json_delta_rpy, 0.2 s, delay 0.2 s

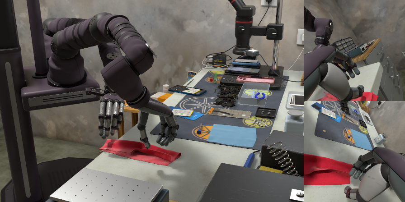R 194 -827 72, 0 0 -100, 96 26 0, 27, tips 15 21 140, 21 63 141, 4 63 141, -12 64 136, -27 66 121. L 85 -671 55, -31 -56 -77, 17 76 -62, 26, tips 15 -22 140, 21 -63 141, 4 -63 141, -13 -63 136, -27 -66 121. Camera -153 -1778 564, 32 88 -34, 94 -35 -3

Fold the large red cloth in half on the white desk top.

{"right": {"position": {"x": -0.1, "y": -0.6, "z": -0.3}}}
